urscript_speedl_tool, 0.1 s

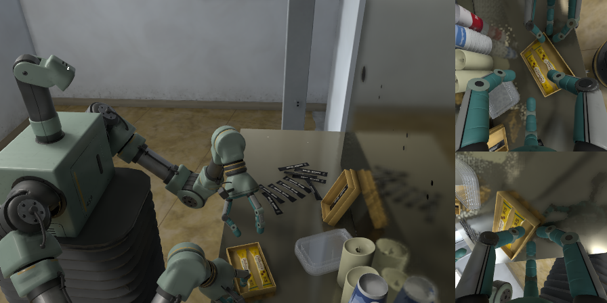R -8 831 631, 42 82 39, -86 50 -11, 23, tips 0 -20 147, 16 10 147, -16 9 147. L 41 740 747, 24 80 -56, -97 20 -13, 60, tips 0 38 147, 33 -19 147, -33 -19 147. Camera 858, -2 55 83, 100 3 0

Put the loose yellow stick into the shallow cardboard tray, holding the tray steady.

speedl(in_tool([-0.001, -0.006, -0.009, 0.00, 0.00, 0.00]), a=5) # right
rq_move(208) # right
set_thumb([0.000, 0.000, 0.000]) # right
set_index([0.000, 0.000, 0.000]) # right
set_middle([0.000, 0.000, 0.000]) # right
speedl(in_tool([-0.017, -0.013, -0.048, -0.02, 0.11, 0.06]), a=5) # left
rq_move(137) # left
set_thumb([0.000, 0.000, 0.000]) # left
set_index([0.000, 0.000, 0.000]) # left
set_middle([0.000, 0.000, 0.000]) # left
